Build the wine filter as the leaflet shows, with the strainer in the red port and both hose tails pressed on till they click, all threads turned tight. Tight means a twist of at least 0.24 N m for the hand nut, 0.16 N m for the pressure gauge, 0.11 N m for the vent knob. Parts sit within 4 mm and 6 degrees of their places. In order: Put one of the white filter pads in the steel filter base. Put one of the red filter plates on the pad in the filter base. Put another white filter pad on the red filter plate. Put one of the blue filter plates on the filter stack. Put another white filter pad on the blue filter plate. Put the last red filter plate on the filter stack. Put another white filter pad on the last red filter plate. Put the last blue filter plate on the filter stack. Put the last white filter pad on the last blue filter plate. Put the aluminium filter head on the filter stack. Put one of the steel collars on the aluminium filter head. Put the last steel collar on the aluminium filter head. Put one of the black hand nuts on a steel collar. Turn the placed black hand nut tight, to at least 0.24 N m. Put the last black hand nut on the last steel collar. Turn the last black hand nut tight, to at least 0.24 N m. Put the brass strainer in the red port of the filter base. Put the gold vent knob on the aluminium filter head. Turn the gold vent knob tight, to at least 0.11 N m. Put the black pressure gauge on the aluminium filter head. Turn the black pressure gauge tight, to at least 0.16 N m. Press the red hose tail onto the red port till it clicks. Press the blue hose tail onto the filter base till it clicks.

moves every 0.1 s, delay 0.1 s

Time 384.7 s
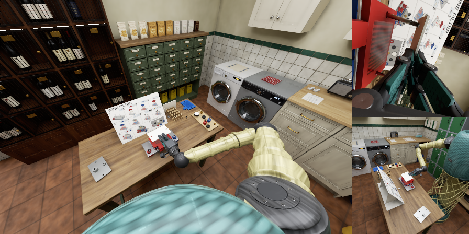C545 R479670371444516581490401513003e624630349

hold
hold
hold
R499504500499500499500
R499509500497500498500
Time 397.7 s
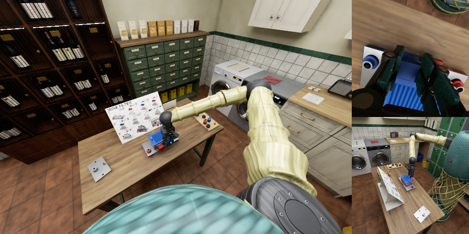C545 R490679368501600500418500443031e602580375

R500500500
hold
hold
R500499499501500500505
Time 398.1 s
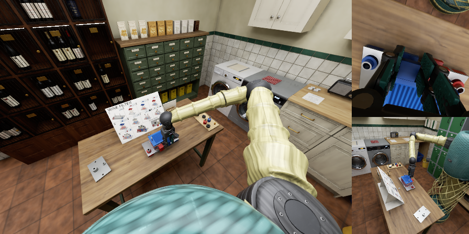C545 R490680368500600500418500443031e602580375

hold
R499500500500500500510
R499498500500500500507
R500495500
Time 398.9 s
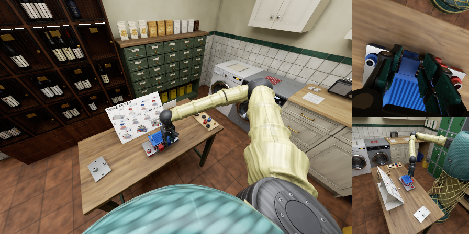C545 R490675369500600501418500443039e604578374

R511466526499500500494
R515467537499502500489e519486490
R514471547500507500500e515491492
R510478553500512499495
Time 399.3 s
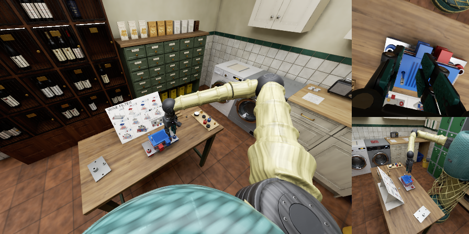C545 R495661380500600500417500444031e611570371

R504486558500520499500
R497494561500526500500
R494498562501530500500e479501510
R493500563501532499496e477505511
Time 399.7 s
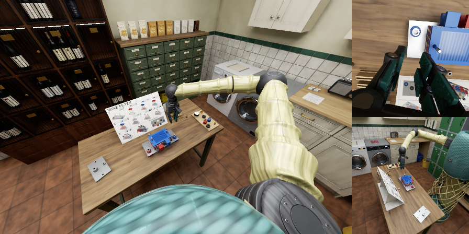C545 R497655404500600499405500468026e609568371

R493501563501533499500
R493500564501533500500
R492499564502533500500
R492500563502533500496
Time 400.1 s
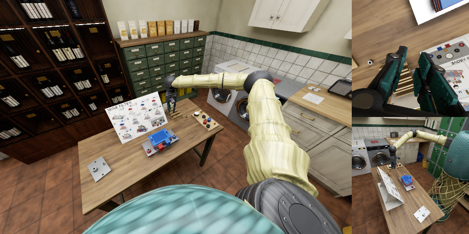C545 R495655431501600499401501515022e598570376

R492500563501533500500
R493501563501532499500
R492505561502531499500
R491510556502528500500
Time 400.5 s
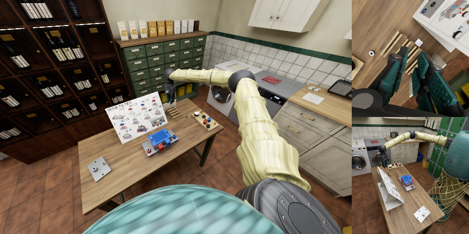C545 R492654458501600498420502560018e580571382

R492517544502521500500
R493523532502514499500
R494524519502508499500
R495520509
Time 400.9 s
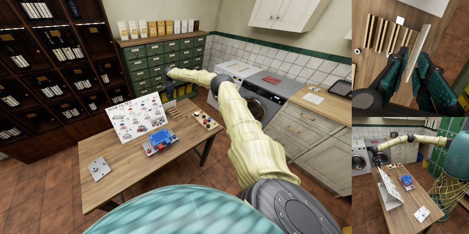C545 R489661478501600498443502582018e560579385

R497513503
R499506500
hold
hold
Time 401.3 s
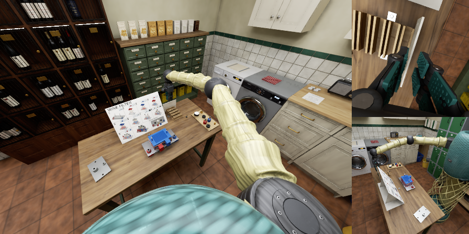C545 R488667481501600500445501584018e555582385

hold
R500500500
hold
R500503500
R499507500
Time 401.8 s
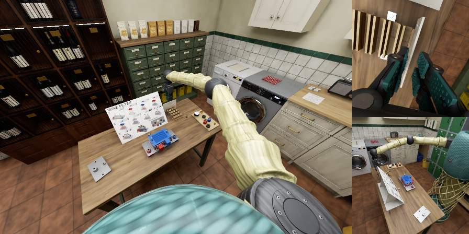C545 R488667481501600500445501584018e555583385

R499514499
R499518499
R500519500
R500515500
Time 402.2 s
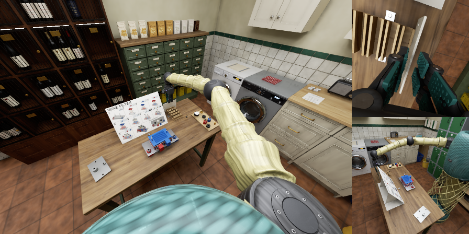C545 R488673481501600500445501584018e554586385

R499510499
R499505499
hold
hold
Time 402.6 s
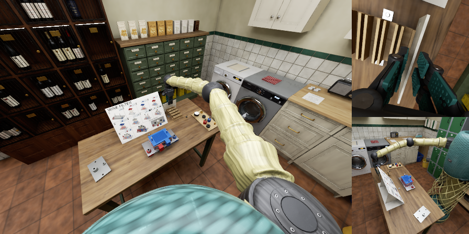C545 R488677481501600500445501583018e552588384

R500499500500500500481
hold
hold
hold
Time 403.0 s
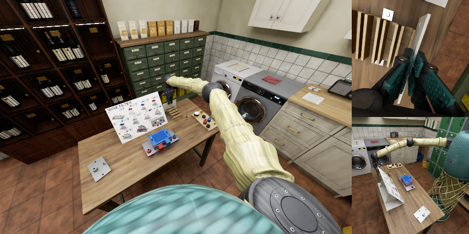C545 R488678481501600500445501583003e552589384

hold
hold
R499496499
R499492499
R500486500
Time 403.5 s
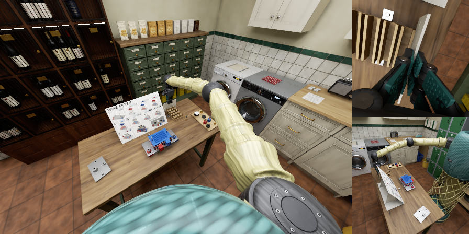C545 R488677481501600500445501584003e552588384

R500481500
R500475499501500501500
R500470499502500502500
R500465500506500504500e528482499
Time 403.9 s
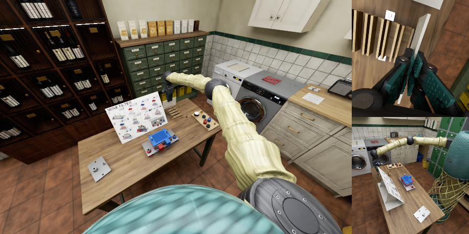C545 R488668481500600501445499583003e555584385

R499462500511500507500
R499459501516500511500
R499457501520500514500
R499454501522500516500
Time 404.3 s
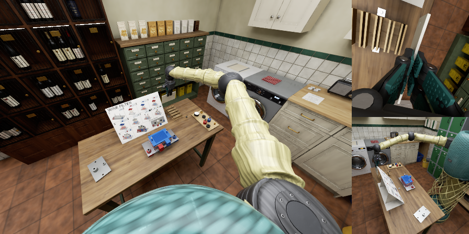C545 R488652481489597520446477581003e571575383

R499454500522499517500
R499454501523499517500e551492484
R498454500523500517500e547498483
R496457496522500516500e539502485
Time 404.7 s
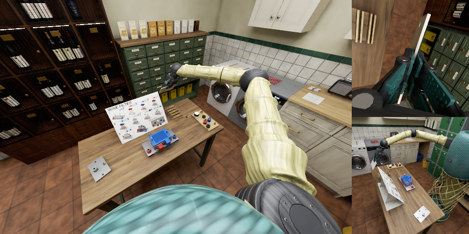C545 R487632482467580550456440567003e594568378

R493463489521499515500e534506486
R487473476520499513500e530514487
R482482464517499511500e526521488
R477491453514499510500e520527491
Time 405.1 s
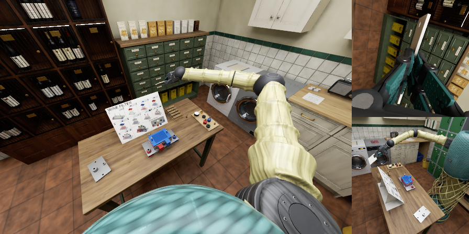C545 R483618475454554570470416545003e609570371

R474497446513500509500
R473499443512500508500
R473501443512499508500e504533496
R475503443511499507500e501533497
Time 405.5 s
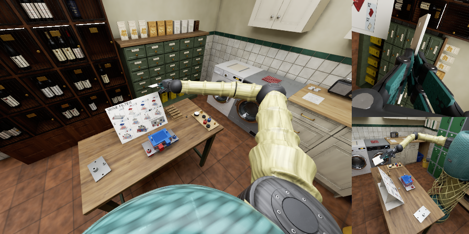C545 R473616452448534578481406529003e616581368

R479507444510500506500e498532498
R486514446508500505500
R494523448506500504500
R502532450
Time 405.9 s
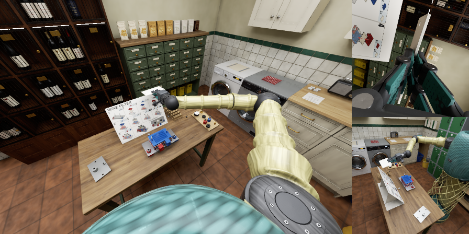C545 R466619429445520581489402516003e616594367

R508538451e509527489
R511540452501500500500
R512542452
R512542452
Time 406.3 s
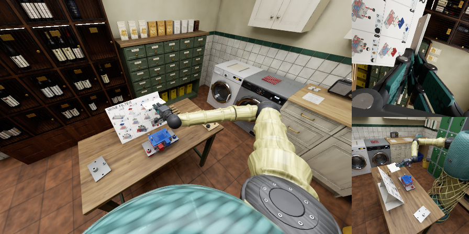C545 R470634408444517581490401514003e620604363

R511541451e506527487
R511541451
R511540453
R510537457
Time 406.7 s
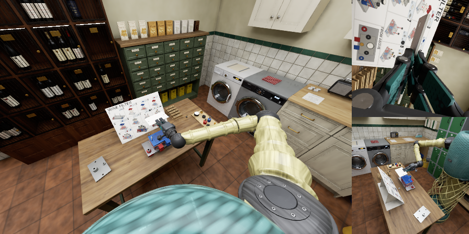C545 R475652387445517581490401514003e623615357

R509531463e502522489
R506523473e502518491
R504516482
R502508490
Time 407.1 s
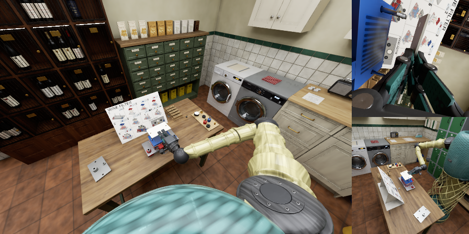C545 R479663373445517582490401514003e624623353

R500504496
R500501499
hold
hold
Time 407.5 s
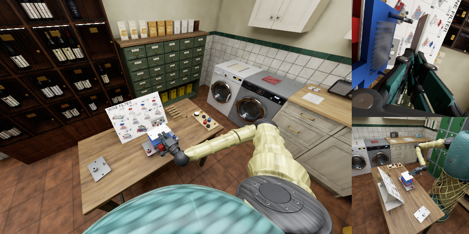C545 R479665371445517581490401514003e624625352

hold
R499500500
R499502500
R499505499501500500500
R500507499
R500507500
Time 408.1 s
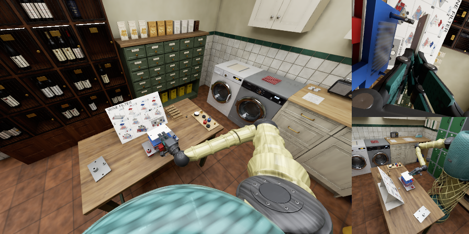C545 R479666371445517582490401514003e624626352

R500507500
R500506499
R499504499
hold
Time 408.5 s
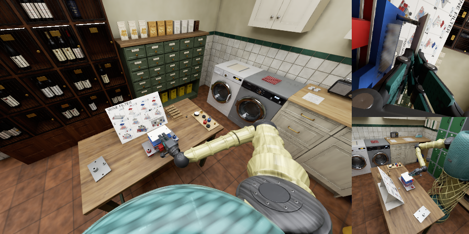C545 R479669371445516582490401513003e623627352

hold
R500500500
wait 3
R499503500498500499500
R499507500496500498500
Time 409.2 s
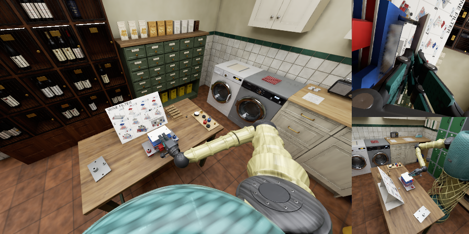C545 R479669371445517582490401514003e623627352

R499510500495500497500
R499511500495500497500
R499508500497500498500
R499504500
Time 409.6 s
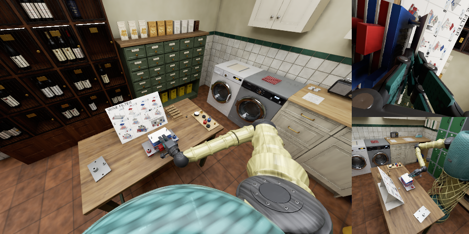C545 R479674371445524580486403520003e623626353

hold
R500500501
hold
hold
R499500500
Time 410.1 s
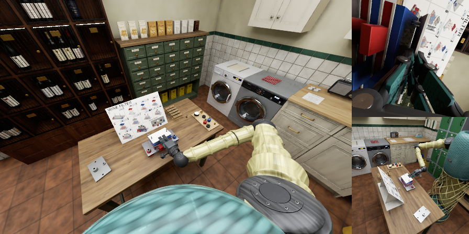C545 R479674371446525580486403521003e622626353

hold
R499500500500500500505
hold
R500499500500500500510
R501498498500500500504
R503496494e504501496
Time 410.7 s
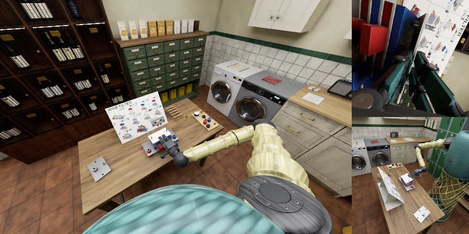C545 R479674371445525580486403521016e622626353

R507495489500500500505e507501494
R511493484e510498493
R513491481e511496493
R510487481500500498500e508495496
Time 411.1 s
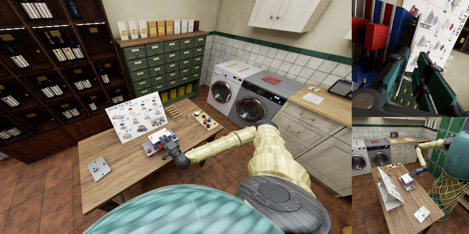C545 R482672367446525580486403521017e625626351

R503485483498499495500e502495501
R492484487495498489510
R479485490491497482500
R469487490487494476515
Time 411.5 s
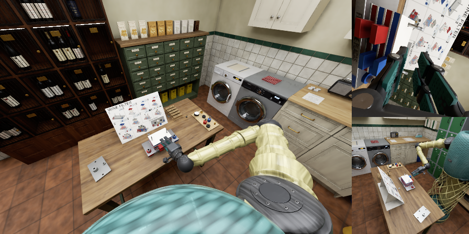C545 R484666360447532578478405524027e626623352

R466492490485492474500e448481539
R466494489485491474500e443479538
R465494489485490474516e440483534
R461494489483487474500e437480531
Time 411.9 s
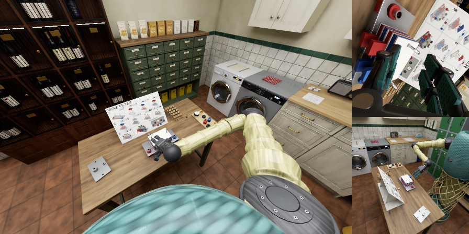C545 R471663356456563564444425536042e606616367

R457495488482485474519e432476529
R451494486483482474500e425476526
R445495484484478476517e420478520
R441497483486475479500e420480514
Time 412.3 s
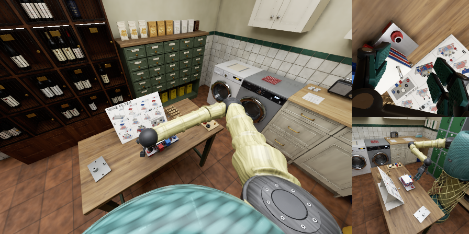C545 R453661351475589538414461534073e577607379

R439498483489474483517e422486507
R438499483490473486500e425490501
R438501483490473488514e428493496
R440506484491474491500e433499491
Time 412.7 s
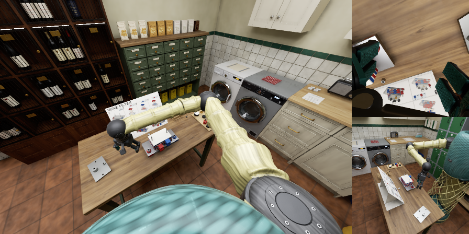C545 R428660344491599515400491501101e543601383

R443513484492475494500e439506487
R447523486495476497500e445511484
R450531487498477499500e450514482
R452538487499478500500e454517480
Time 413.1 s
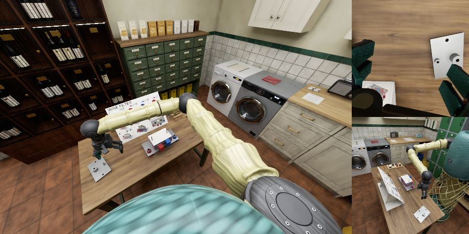C545 R403666337500600502407501465111e516602377

R454540488500479501500e456519478
R458539490501481501500
R463534491501484502500
R472525493501488502500
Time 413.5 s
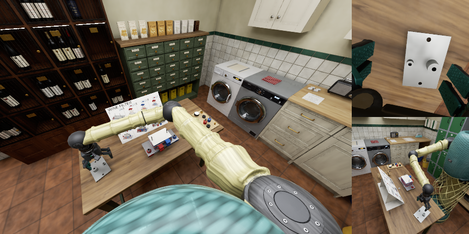C545 R384682332502600500422501437111e496609368

R482517496501492501500
R491509499501496501500
R496504500501498501500
R499501500
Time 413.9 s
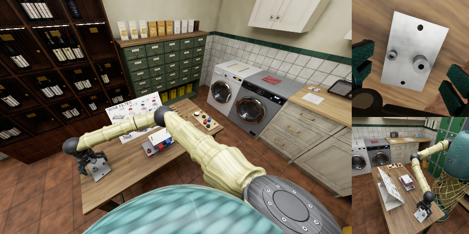C545 R375690330501600501432501427111e488612363

R500500500500500501500
hold
hold
hold
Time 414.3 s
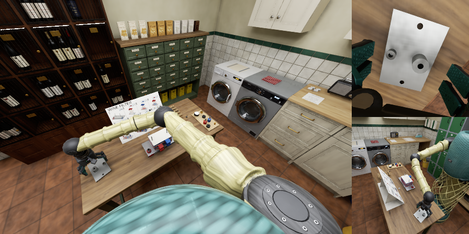C545 R374690330500600501432501427111e488612363

hold
R501501500
hold
hold
hold
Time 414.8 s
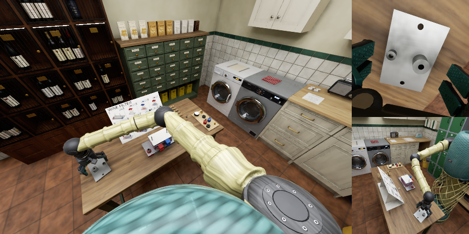C545 R374691330500600501432501427111e488612363

R500503500
R500508500
R500516500
R500521500e500514495
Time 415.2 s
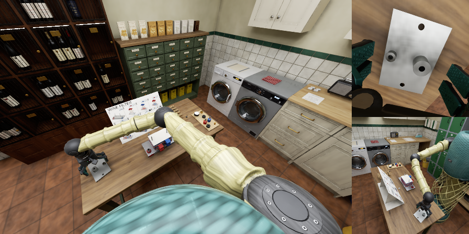C545 R374693330500600501432501427111e488613362

R500522499
R500519500
R500512500
R500507500
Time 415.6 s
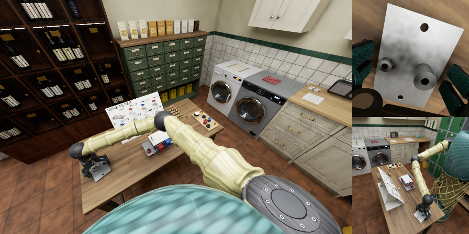C545 R374702330500600501432501427111e487618360

R500502500
hold
R500499500500500500480
hold
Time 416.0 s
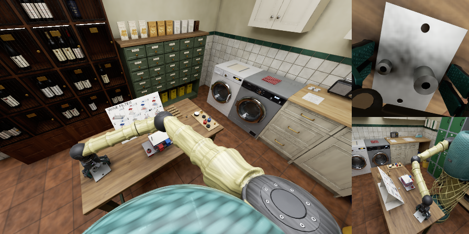C545 R374703330500600501432501427111e487619360

hold
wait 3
R500498500
R501494500
R501486500
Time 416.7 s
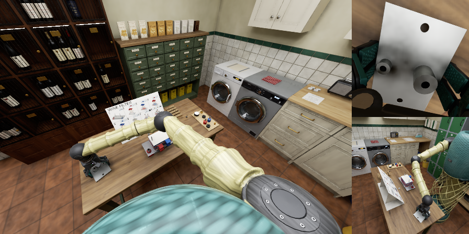C545 R374703330500600501432501427100e487618360

R503478501500502500500
R510468504500505500500
R517462509500508500500e519485516
R525458513500513500500
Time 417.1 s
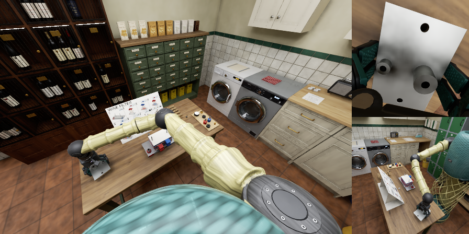C545 R377695331500600501429501429100e490614363

R532457516500517500500
R536454519500519500500
R538455519499519499500e539482520
R539458520499520499500e541485518
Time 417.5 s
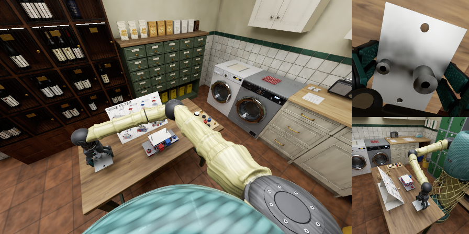C545 R389677337499600501415500447100e503606372

R542463521500522499500e543485517
R545472523500523499500e545488515
R548480525500525500500e551493513
R551490527499527500500e554498510
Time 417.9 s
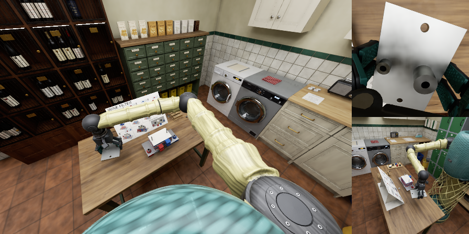C545 R407662346500600501403500477100e522600379

R554496528499528499500e558500508
R555499528500528499500e559501505
R555500528500528499500e560502502
R555501528500529500500e560501499
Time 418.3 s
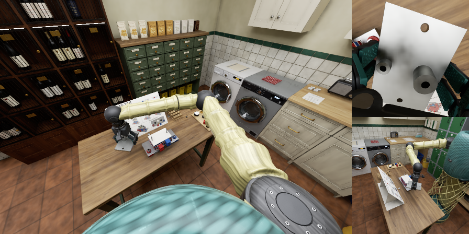C545 R429659358500600501402500518100e547600383

R555504528500529500500e559501496
R554506528500528499500e557503493
R553508527499527499500
R547508524500524500500
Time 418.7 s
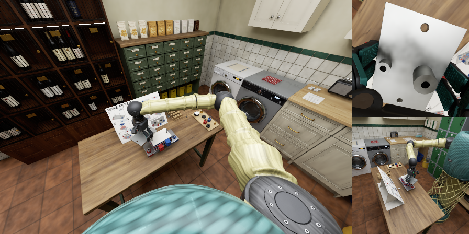C545 R452661370500600501418499557100e572601381

R540506520500521500500e539500490
R529504514500515499500e527502492
R518503509500510499500
R509501505500505500500
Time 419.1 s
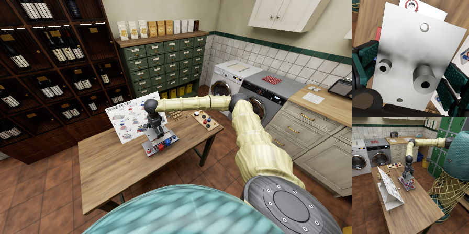C545 R470665379500600500439500579100e589602377

R503499501500502500500
R501498500
hold
hold
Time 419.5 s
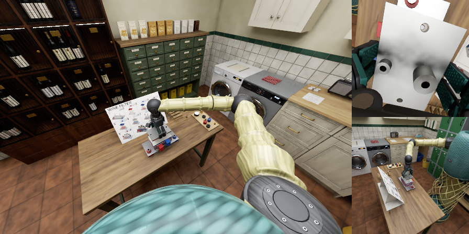C545 R473666380500600500443500582100e592602376

hold
hold
hold
R499497498
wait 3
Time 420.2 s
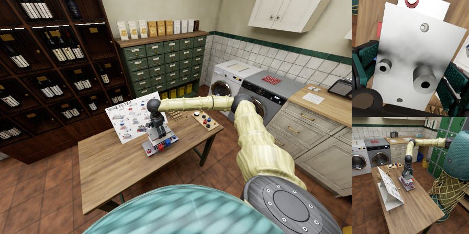C545 R472665380500600500443500582100e592602376

R500499500
R500501500
R500503500
R500505500
R500506500
